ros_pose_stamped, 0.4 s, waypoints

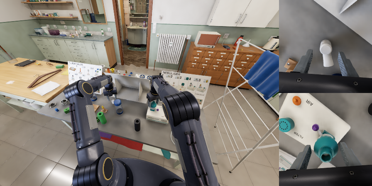R 542 32 142, 0 -1 -100, -65 76 0, 62. L 578 421 62, 0 0 -100, 48 -88 0, 54. Base. Head 14 43. Camera 54 22 708, 71 18 -68, 25 -97 0
right_pose: {position: {x: 0.5423, y: 0.0321, z: 0.1419}, orientation: {x: 0.346, y: -0.938, z: 0.003, w: 0.003}}
right_gripper: {position: 0.0620}
left_pose: {position: {x: 0.5779, y: 0.4206, z: 0.0621}, orientation: {x: -0.969, y: -0.248, z: 0.000, w: 0.000}}
left_gripper: {position: 0.0544}
base: {forward: 0.0000, left: 0.0000, turn_left: 0.000}
head: {pan: 0.249, tilt: 0.751}

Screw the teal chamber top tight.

right_pose: {position: {x: 0.5417, y: 0.0325, z: 0.1396}, orientation: {x: 0.568, y: -0.823, z: 0.003, w: 0.001}}
left_pose: {position: {x: 0.5780, y: 0.4208, z: 0.0620}, orientation: {x: -0.969, y: -0.248, z: 0.001, w: 0.000}}
base: {forward: 0.0001, left: 0.0000, turn_left: 0.000}
